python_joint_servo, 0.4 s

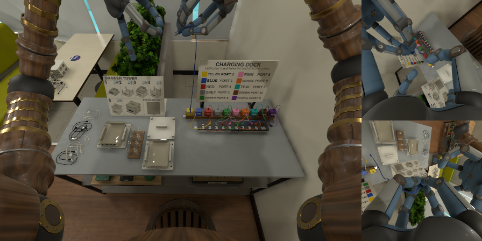R joints 39 89 -52 106 112 -84 26, 620 -11 691, 4 69 -72, 68 51 53, 8, tips 0 -16 178, 10 -1 178, 1 13 179, -18 -1 179. L joints 36 78 -40 106 108 -98 77, 611 60 687, 0 -71 -70, -100 -3 3, 40, tips 0 30 163, 146 0 158, 0 -30 163, -146 0 158. Torso joints 511. Base. Head 0 54. Camera 112 0 886, 58 0 -81, 0 -100 0
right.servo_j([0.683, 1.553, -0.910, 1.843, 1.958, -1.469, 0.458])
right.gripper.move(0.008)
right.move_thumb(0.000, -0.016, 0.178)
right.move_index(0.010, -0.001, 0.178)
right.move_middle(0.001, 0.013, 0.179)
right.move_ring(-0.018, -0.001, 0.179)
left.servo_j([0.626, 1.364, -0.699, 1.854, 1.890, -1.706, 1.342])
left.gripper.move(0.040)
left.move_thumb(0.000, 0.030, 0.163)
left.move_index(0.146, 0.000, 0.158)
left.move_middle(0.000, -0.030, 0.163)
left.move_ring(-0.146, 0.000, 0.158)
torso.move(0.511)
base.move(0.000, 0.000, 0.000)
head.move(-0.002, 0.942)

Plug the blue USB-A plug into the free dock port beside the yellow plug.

right.gripper.move(0.000)
right.move_thumb(0.000, -0.013, 0.177)
right.move_index(0.005, 0.000, 0.176)
right.move_middle(0.000, 0.008, 0.176)
right.move_ring(-0.012, 0.000, 0.176)
left.move_thumb(0.000, 0.030, 0.162)
left.move_index(0.145, 0.000, 0.158)
left.move_ring(-0.145, 0.000, 0.158)
head.move(-0.001, 0.943)
